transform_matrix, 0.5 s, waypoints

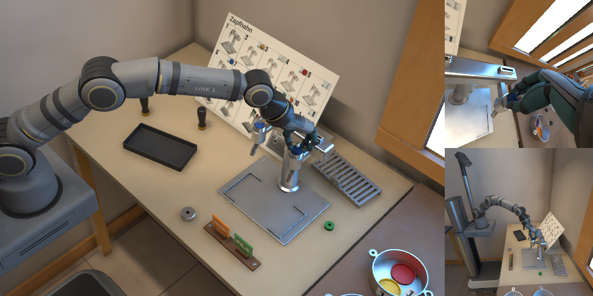R 564 -383 263, 0 0 -100, 70 -72 0, 16, tips 13 23 105, 20 51 106, 6 53 105. Base. Camera -179 -879 1198, 48 48 -73, 72 -70 1
matrix: 0.717 0.697 0.004 0.564 0.697 -0.717 0.003 -0.383 0.005 0.001 -1.000 0.263; gripper: 0.016; thumb: 0.013 0.023 0.105; index: 0.020 0.051 0.106; middle: 0.006 0.053 0.105
base: 0.000 0.000 0.000

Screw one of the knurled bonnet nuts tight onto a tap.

gripper: 0.028; thumb: 0.013 0.019 0.105; index: 0.020 0.060 0.106; middle: 0.006 0.059 0.105
